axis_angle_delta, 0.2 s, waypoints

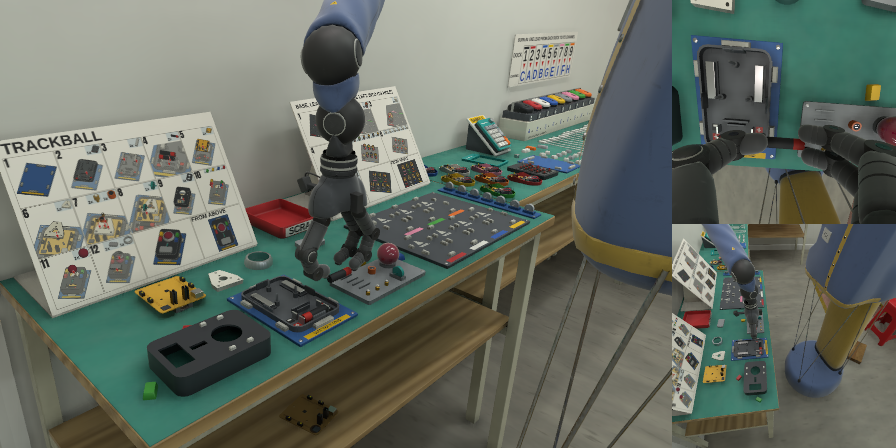R 530 -28 50, 0 0 -100, -30 -96 0, 37, tips 0 -31 159, 15 25 158, -15 32 161. Camera 166 733 483, 40 -83 -38, -90 -44 3

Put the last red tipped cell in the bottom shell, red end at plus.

position: 1.4 4.6 -0.1; rotation: -0.09 -0.57 -0.81 0.1; gripper: 2.2; thumb: 0.0 0.6 -0.2; index: 0.0 0.0 0.0; middle: 0.0 -0.8 -0.3
